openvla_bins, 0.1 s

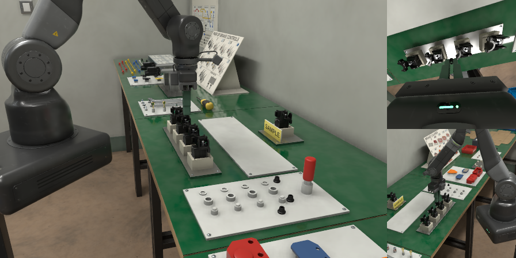R -20 -55 964, 1 94 35, 12 35 -93, 8. Base. Camera 406, 0 -94 -35

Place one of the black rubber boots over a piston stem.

124 122 145 128 128 128 15 128 128 128
